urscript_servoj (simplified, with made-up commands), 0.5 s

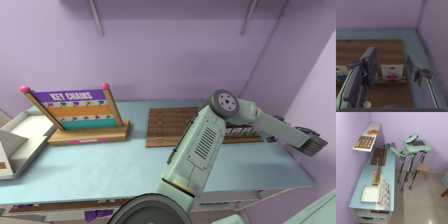R joints 47 106 114 85 136 97 64, 488 -648 112, 89 -30 -34, -32 -95 0, 53. Torso joints 609. Base. Head -21 42. Camera 234 -29 546, 70 -27 -66, -35 -94 0
servoj([0.8240, 1.8552, 1.9823, 1.4893, 2.3671, 1.7015, 1.1241])
rq_move(143)
set_torso([0.609])
set_base([0.000, 0.000, 0.0000])
set_head([-0.3622, 0.7251])

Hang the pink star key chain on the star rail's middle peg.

servoj([0.8268, 1.8191, 2.0131, 1.4629, 2.3945, 1.6715, 1.1065])
set_head([-0.3601, 0.7246])
